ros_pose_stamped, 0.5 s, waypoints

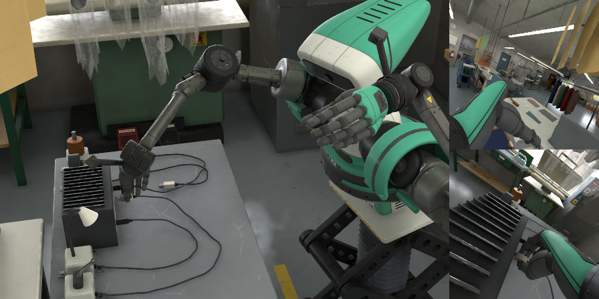R 612 -200 59, 9 -10 -99, -19 -98 9, 10, tips 16 37 123, 22 62 125, 4 63 126, -12 58 122, -27 58 109. L 394 361 502, 92 -19 -34, -33 -85 -41, 96, tips 15 12 123, 21 -106 124, 4 -106 125, -13 -107 122, -28 -104 102. Base. Camera 880 1283 1076, -29 -81 -51, -93 35 -3
right_pose: {position: {x: 0.6120, y: -0.1998, z: 0.0592}, orientation: {x: 0.994, y: -0.091, z: 0.047, w: 0.048}}
right_gripper: {position: 0.0103}
right_thumb: {thumb_x: 0.0160, thumb_y: 0.0374, thumb_z: 0.1231}
right_index: {index_x: 0.0219, index_y: 0.0623, index_z: 0.1255}
right_middle: {middle_x: 0.0041, middle_y: 0.0631, middle_z: 0.1256}
right_ring: {ring_x: -0.0124, ring_y: 0.0577, ring_z: 0.1220}
right_little: {little_x: -0.0271, little_y: 0.0584, little_z: 0.1090}
left_pose: {position: {x: 0.3937, y: 0.3609, z: 0.5020}, orientation: {x: -0.774, y: 0.264, z: -0.571, w: 0.070}}
left_gripper: {position: 0.0960}
left_thumb: {thumb_x: 0.0150, thumb_y: 0.0120, thumb_z: 0.1231}
left_index: {index_x: 0.0211, index_y: -0.1056, index_z: 0.1242}
left_middle: {middle_x: 0.0040, middle_y: -0.1062, middle_z: 0.1253}
left_ring: {ring_x: -0.0126, ring_y: -0.1069, ring_z: 0.1215}
left_little: {little_x: -0.0282, little_y: -0.1044, little_z: 0.1022}
base: {forward: 0.0000, left: 0.0000, turn_left: 0.000}

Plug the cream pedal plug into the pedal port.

right_pose: {position: {x: 0.6215, y: -0.2013, z: 0.0588}, orientation: {x: 0.994, y: -0.091, z: 0.048, w: 0.048}}
right_gripper: {position: 0.0000}
right_thumb: {thumb_x: 0.0178, thumb_y: 0.0600, thumb_z: 0.1135}
right_index: {index_x: 0.0207, index_y: 0.0471, index_z: 0.1203}
right_middle: {middle_x: 0.0041, middle_y: 0.0545, middle_z: 0.1222}
right_ring: {ring_x: -0.0123, ring_y: 0.0573, ring_z: 0.1216}
right_little: {little_x: -0.0275, little_y: 0.0588, little_z: 0.1090}
left_pose: {position: {x: 0.3935, y: 0.3607, z: 0.5020}, orientation: {x: -0.774, y: 0.264, z: -0.571, w: 0.070}}
base: {forward: -0.0001, left: 0.0000, turn_left: 0.000}
